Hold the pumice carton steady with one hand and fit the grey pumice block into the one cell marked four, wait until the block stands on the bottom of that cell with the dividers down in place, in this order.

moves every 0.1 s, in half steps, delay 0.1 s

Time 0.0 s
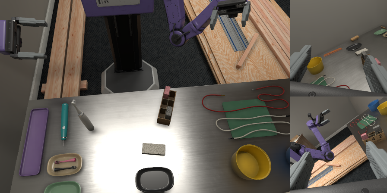C563 R423620366599513505499543410094e342613443 L573628389464507407417544535094e547694443

hold
R514508499499506502500 L491504495504498500500
R537520495498514504500 L480510487509496500495
R568536491497524505500 L463520476518494501500
R593550489496532507500 L451528464524492502491
R609562488494538511500 L441536454529490502500
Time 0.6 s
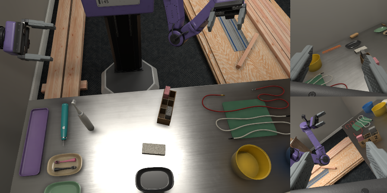C563 R432625365599515494488541410094e341613444 L568630386467515407416540536085e545695445

R615566489494542511500 L435540447533490502500
R592556493495536509500 L447534455527492501500e506508519
R556534496 L467520473e533506531
Le554506547
Le566504558
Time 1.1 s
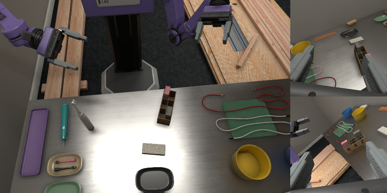C563 R448635363594520474468538413094e343611441 L559636378471530409414534538085e548697450

L499500502500500500500e570500563
Le570494565
Le570488568
Le571482570
Le571476570
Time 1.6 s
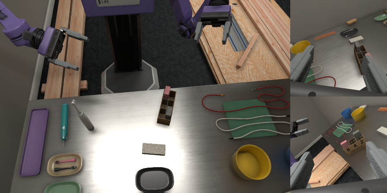C563 R449635363594520474468538413094e343611441 L558636378472530409414534538085e563695464

Le570468572
Le568462571
Le566454572
Le564448571
Le560442569
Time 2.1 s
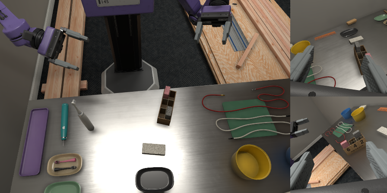C563 R449635364594520474468538413094e343611441 L559636378472530409414534538085e575689476

Le557436567
Le553432563
Le547428560
Le543426555
Le538424552
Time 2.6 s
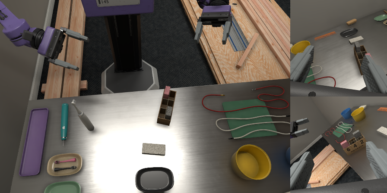C563 R449635364594520474468538413094e343611441 L559636378472530409414534538085e589672492

Le532424547
Le527424542
R502502501499502502500 L496500498500500500495e524424536
R530518498498512504500 L482510483509496500500e532420504
R567538498496524507500 L463524464520494502495
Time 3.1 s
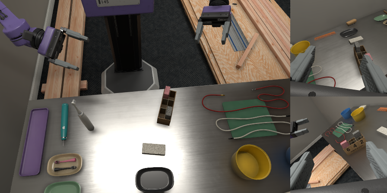C563 R449635364594520473467537413094e343611441 L559636378472530409414534538080e594659499

R598558499495536509500 L450534450530490503500
R607566499494542511500 L447540442535488503495
R606568501493546512500e545534404 L447540442536488501500
R604566506493546512500 L447538442534488500496
R606562510493546510500 L450536441534488500500
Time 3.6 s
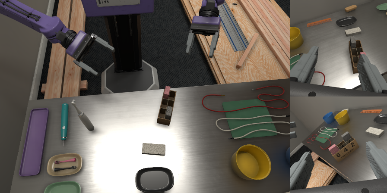C563 R468647363582526449443531424094e348613429 L548643367477549416411524538067e603639485

R610560512493546510500 L451538439534488500495
R611562514493546510500 L455540437536488501500
R611564517493546510500 L453540436536488501496
R610564519493546510500 L455538437535488503500
R611564521494546511500 L455538440535488503495
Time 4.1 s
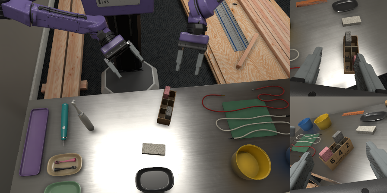C563 R493661365556528422417521448094e386612399 L537653352484570431407513535058e598612456

R608564522494546511500 L460538444533488502500
R608566522494546511500 L462538448534488500496
R601564518494546511500 L465540451534488500500
R593562514494544511500 L466544454531488501495
R580560503494542511500e658560549 L467550455527490501500
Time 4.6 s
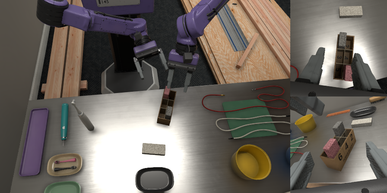C563 R513673368529527408404514474094e423616396 L529660342488584447404505529044e587604440

R573560492494536511500e625588547 L469558456521494502500
R555556478496530507500e584592538 L477558463515496501500e459520446
R537548470497520505500e548592526 L486550472511496501500
R517532473498512504500e516566513 L494534485
hold
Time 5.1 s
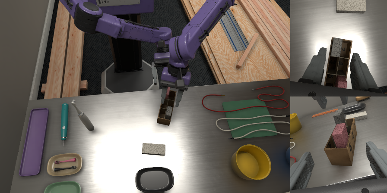C563 R526686364505525403400507497094e449635406 L524672334490591459403500525044e576607425

R500504496
hold
hold
R502506483e495522497 L501510494
R505514466e492536498 L501520489
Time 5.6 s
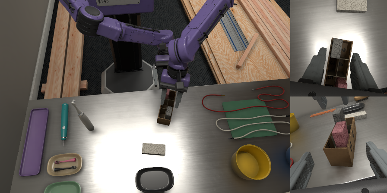C563 R526686363504525403400507498094e449636406 L524673334490591459403500524044e576606425

R505520453e491546500 L500534484
R506522451500500500492 L501536482
R504520459 L501538485
R505514471500500500484 L500532487e488506489
L500524491e488504489
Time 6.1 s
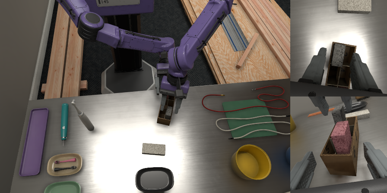C563 R527690354503525403400506498070e448644406 L525680331490591459403500525044e574610422

L499514493e488494493
Le495498497
L501502498
hold
R500500500500500500482
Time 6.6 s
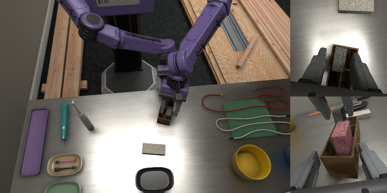C563 R528690353504525403400506498070e448645406 L525682330490591459403500525044e572610421

hold
hold
hold
hold
hold
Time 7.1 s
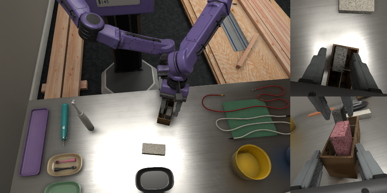C563 R528691353504525403400506498059e448645406 L525682330490591459403500525044e572610421

L497500501500500500486
L497500501500502500460
L497500501500502500468
hold
hold
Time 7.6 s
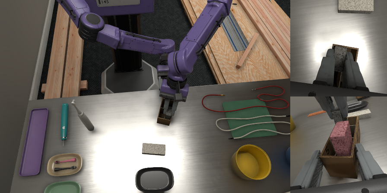C563 R528691353504525403400506498059e448645406 L524682330489591459403500525019e572610421

L500498500
L500490500
L500478500
L500458500
L500442500
L500428500
L500424504
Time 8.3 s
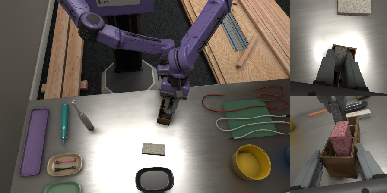C563 R528691353504525403400506498059e448645406 L524675330489590459403500525019e573607423

L497434519
L491450538
L486472556e520472531
L483492566
L487510554
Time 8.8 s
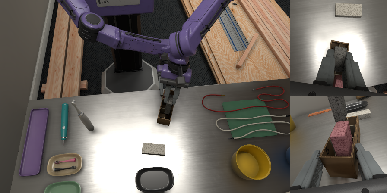C563 R528691353504525403400506498059e448645406 L523664336489590458403500525019e576601428

L490520535
L494516515
hold
hold
hold
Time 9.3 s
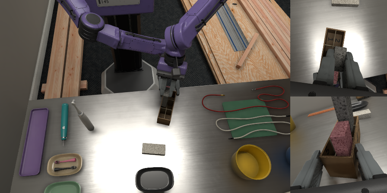C563 R528691353504525403400506498059e448645406 L521667342489591459403500525019e578601430

L500500500
L500502500
L500504500
L500506500
L500510500
L500512500
L500514500
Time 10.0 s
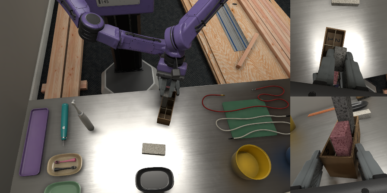C563 R528691353504525403400506498059e448645406 L521668342489591459403500525019e578602429

L500514500
L500516500
L500516500
L499516502
L499514502
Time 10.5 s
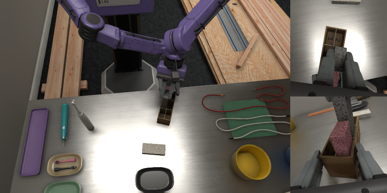C563 R528691353504525403400506498059e448645406 L521671342489591459403500525019e578603429

L499514502
L500514500
L500514500
L500514500
L500514500
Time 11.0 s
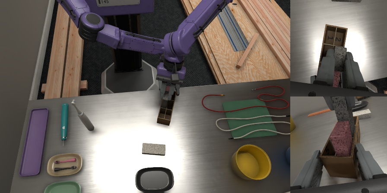C563 R528691353504525403400506498059e448645406 L521674342489591459403500525019e578604428

L500514500
L500514500
L500514500
L500514500
L499514502
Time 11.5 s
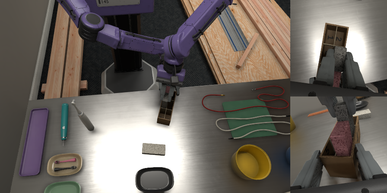C563 R528691353504525403400506498059e448645406 L522677342489591459403500525019e578606428

L499514502
L499514502
L500514500
L500514500
L500514500
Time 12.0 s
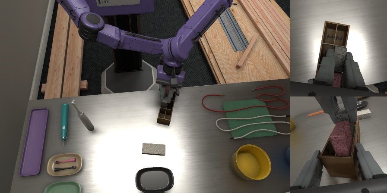C563 R528691353504525403400506498059e448645406 L521680342489591459403500525019e578607427

L500514500
L500514500
hold
hold
L500500500
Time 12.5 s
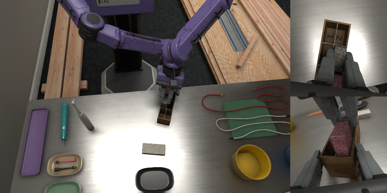C563 R528691353504525403400506498059e448645406 L521682342489590459403500525019e578607427

hold
hold
hold
hold
hold
L498500499500500500529
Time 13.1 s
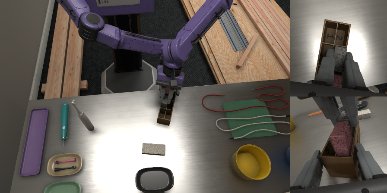C563 R528691353504525403400506498058e448645406 L521682342489590459403500525019e578607427

hold
hold
L500500500
L501496503
L502478508
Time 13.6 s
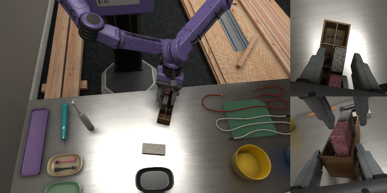C563 R528691353504525403400506498058e448645406 L521682342489591459403500525048e578608427

L506454519
L508424536
R500500500500500500535 L509404555
L509396571
R500500504 L510402578
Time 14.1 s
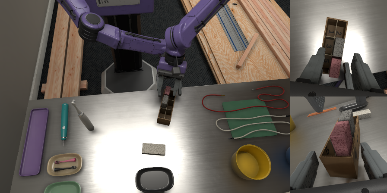C563 R528691353504525403400506498093e448645406 L523667350489590458403500525048e583602435

R498496517e496504498 L508420573
R497490535e493504496 L507440558
R495482559 L503466536503500499500
R492476578 L500484516
R485468587
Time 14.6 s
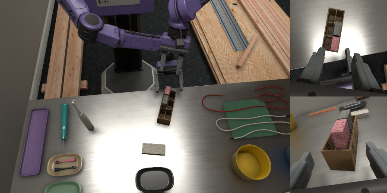C563 R527689360504525403400506498093e447645406 L524656361489590459403500525048e588600444

R481464585
R480466571
R482474554
R487486532
hold
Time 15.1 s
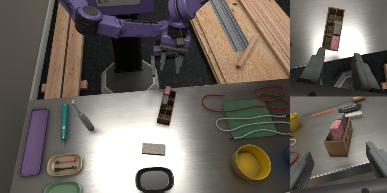C563 R523682376504525403400507498093e448635405 L524655361489591459403500525048e588599444

hold
hold
hold
R500498500
hold
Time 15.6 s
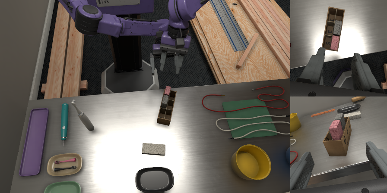C563 R523682376504525403400506498093e448634405 L524655361489591459403500525048e588599444

hold
hold
hold
hold
hold
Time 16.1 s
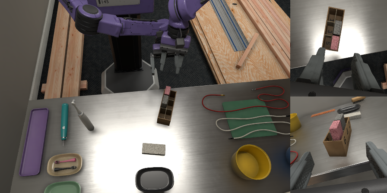C563 R523682376503525403400506498093e448634405 L524655361489591459403500525048e588599444

hold
hold
hold
hold
hold
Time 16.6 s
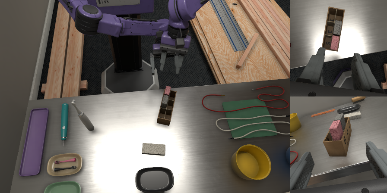C563 R523682376504525403400506498093e448634405 L524655361489591459403500525048e588599444

done
